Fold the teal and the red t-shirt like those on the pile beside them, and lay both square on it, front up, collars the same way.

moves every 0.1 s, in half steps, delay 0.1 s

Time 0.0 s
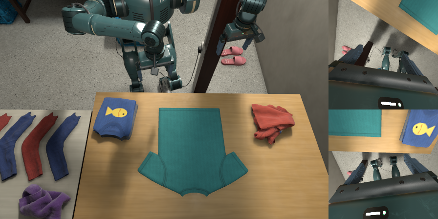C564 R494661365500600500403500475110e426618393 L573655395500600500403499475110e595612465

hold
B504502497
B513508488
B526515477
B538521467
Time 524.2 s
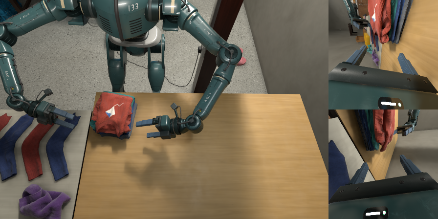C564 R408688326591534475536407506090e334648406 L481688318407537501537592485090e567648380

R492498540 L513500538
R493498539 L511500537
R494498537 L511500534
R496500534 L509500530
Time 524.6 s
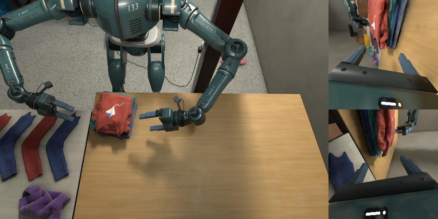C564 R406688334591534475536407506093e330647413 L484688326407537501536592485093e573647386

R498500521 L504500519
R500500507500498500503 L501500506500500500503
L500500500
hold
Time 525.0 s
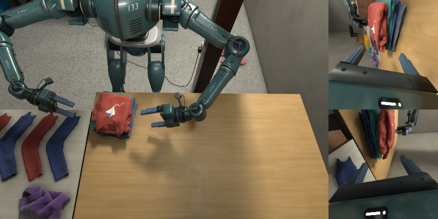C564 R406688338591534476536407506096e328646417 L484688329407537501536592485096e576647389

hold
hold
R500494500493498503500 L500494500493504500500
R501488503488494504496 L499490502486508500496
R501486503482492505500 L499486502482510502500
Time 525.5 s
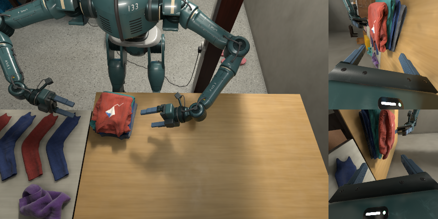C564 R406687338591534476537408509096e328646417 L484687329407537502536591481095e576647389

R502486504481490504493 L499484502480510501497
R504484505479490505500 L496484502477512502500
R506484506477488506500 L495484504477512502500
R507482504477488506500 L493484503477512502500
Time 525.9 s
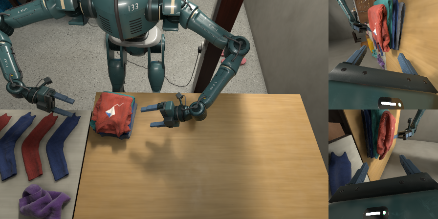C564 R406684339591534477539411523089e328646418 L484684330407537503533588466089e576647389

R507484504477488506495 L493484503474514502495e498492496
R507484504474488506500 L492484504473514501500
R509484504471488507500 L489484505473514501497
R511484505471486507500 L489484505472516503500
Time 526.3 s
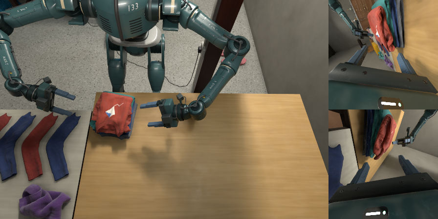C564 R408681340592534479540419543084e328645418 L483680330407537505528580447084e575646388

R514484505471486507495 L487486505470516501497
R514486505471486507500 L487486505470516501500
R514486505471486507497 L486486507470516501500
R514488505471486507500 L487488505470516501500
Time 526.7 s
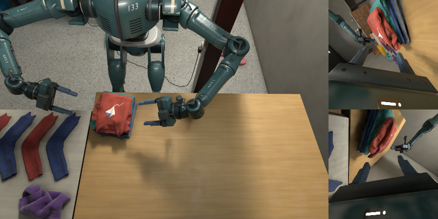C564 R410677341592535481539433563079e328645418 L480677332407537508520566428078e575646387

R515490503470486509496 L485490504469516503494
R518492502470486509500 L484492506469516503500
R518492502471486507500 L483492508472516503497
R519492503472486505500e504498491 L481492507473514501500
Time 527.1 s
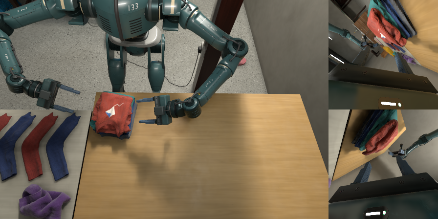C564 R414675342591537483535451580072e328646417 L477675333408537510510548413072e573647386

R522494503474486506495e503492488 L478494507473514501500
R525494502474488506500e506494485 L476494508473514501500
R528494502474488506497e505504489 L477496506474514502495
R528494502474488506500e505506489 L477494506474512502500
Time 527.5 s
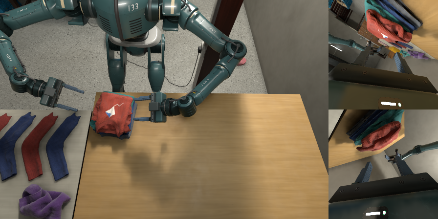C564 R418674342591538484528470591067e329645414 L472674335409539513499529404069e572648384

R526498501477490506500e507504486 L477498506477512502500
R526498501479490505500e507502486 L477498506477512502500
R525498502482490505496 L477498506479510503496
R523500501482492505500 L478498507482510502500
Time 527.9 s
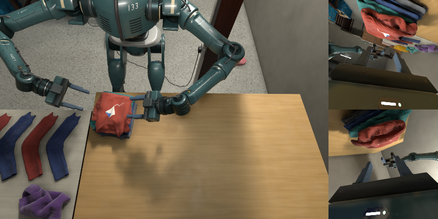C564 R425673342591540485520490598060e331646410 L466673336410540514489509401060e569648382

R519498501483494503500 L482498505484508502500
R512498501491496503500 L489500502490504500500
R504500501497498501500
hold
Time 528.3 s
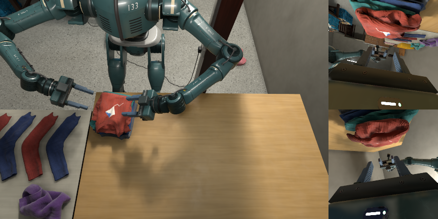C564 R428672343590541485516500599060e332646409 L463673337410541514484499401060e568649381

hold
R506504499499500497500 L495504504501500503500
R511510498499500494500 L489508505501500506500
R516512498498500492500 L484512506502500508500
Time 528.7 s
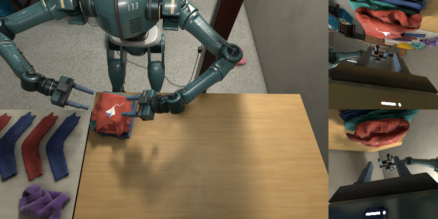C564 R429673343591540485516500599060e332647409 L463673337409540514484499401060e568649381

R517514500498500489500 L482514505502500511500
R522514500499500487500 L479516505503500514500
R524516500499500487500 L479514505503500514500
R523516498498502489500 L479516505502500511500
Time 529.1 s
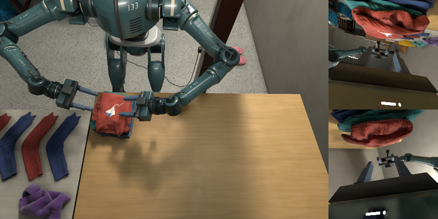C564 R433676342593532485516500599060e333651408 L459676338407533515484500401060e566654381

R522516500498502489500 L481516507502500511500
R522516500499500487500 L481516507501500513500
R520516499499500487500 L481514507501500513500
R517512500498500489500 L482512505502500511500
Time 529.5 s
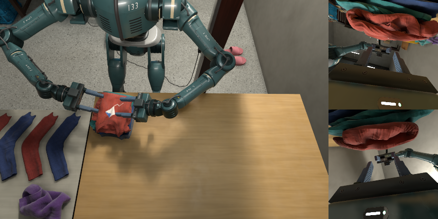C564 R438679342596524484516500599060e336657406 L455679340404524515484500401060e564660381

R514510500498500492500 L487510505502500508500
L493506503
L498502499502500501500
hold
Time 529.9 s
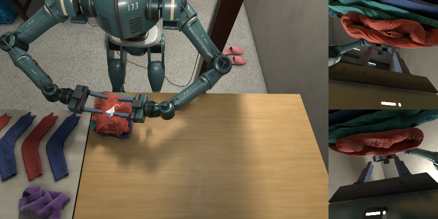C564 R441681342597518484516500599060e337662406 L452681341403518516484500401060e562665381

L500500500
hold
R500504500 L499504502
R500508500 L500508500
R500512500 L500510500
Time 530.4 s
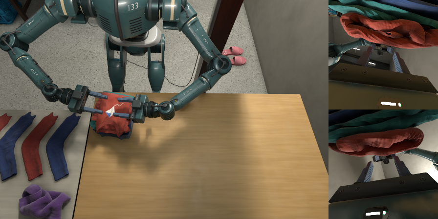C564 R441682342597518484516500599060e338662406 L452682341403518516484500401060e562665381

R500510500 L500510500
R502510501 L500510500
R502510501 L500512500
R500510500e499500497 L500512500
